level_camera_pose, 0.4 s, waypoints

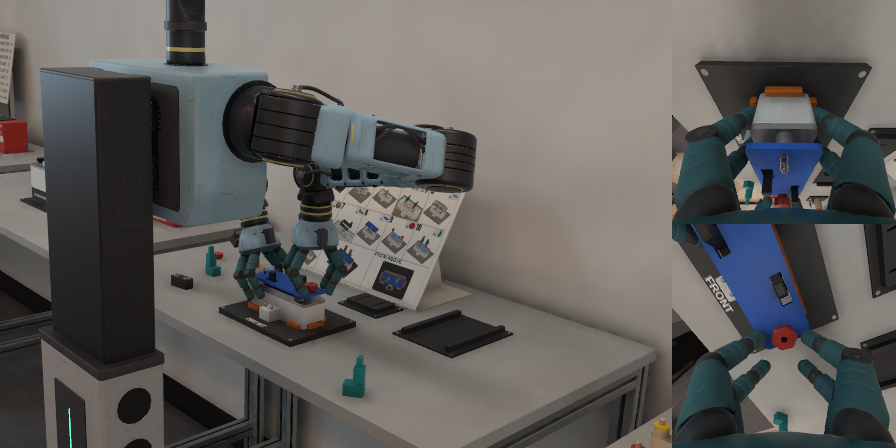R -24 505 1503, 0 100 1, 95 0 32, 35, tips 19 -26 131, 19 25 131, -19 24 130, -19 -24 130. L -119 554 1619, 23 94 -25, 74 0 68, 52, tips 18 34 131, 19 -34 131, -19 -34 131, -19 34 131. Base. Camera 1422, 1 25 97, 100 -4 0
R494626626500600501595500532035t500500500i500500500m500500500r500500500 L470639655523594475574500568052t500500500i500500500m500500500r500500500 B500500500

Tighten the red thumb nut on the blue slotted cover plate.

R497626630500600500511500599034t500499500m500501500r500499500 L470638655523594475574500568036t500481497i501531490m501531490r501472492
